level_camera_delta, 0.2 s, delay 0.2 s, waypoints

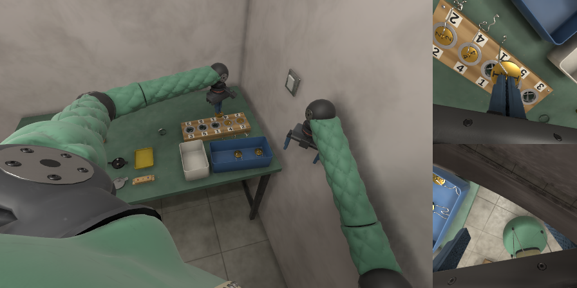R 331 652 509, 0 100 0, 82 0 -58, 110. L 8 697 819, 0 100 0, -76 0 -65, 2. Camera 900, 0 76 65, 100 0 0

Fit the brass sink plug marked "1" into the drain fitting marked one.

R500500500 L497589509500517500498
